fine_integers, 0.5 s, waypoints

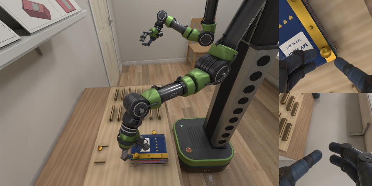R 500 -192 1128, 70 68 -21, 15 15 98, 11, tips 0 -14 145, 12 14 147, -12 14 147. L 567 487 898, -7 -9 -99, 62 78 -12, 29, tips 0 23 146, 12 -22 146, -12 -22 147. Base. Camera 505 800 1452, 4 -79 -62, -100 0 -7
50013,-19249,112762,8271,19582,15797,1081,0,-1413,14501,1151,1405,14711,-1151,1352,14667,56669,48683,89802,-10176,-29268,1718,2865,0,2328,14555,1151,-2248,14648,-1152,-2245,14688,0,0,0

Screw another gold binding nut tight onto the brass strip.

50048,-19281,112728,8275,19581,15803,1082,0,-1421,14498,1151,1394,14714,-1152,1295,14705,60757,47142,92819,6329,-31487,1563,2843,0,2336,14533,1151,-2266,14673,-1152,-2174,14715,19,15,-4
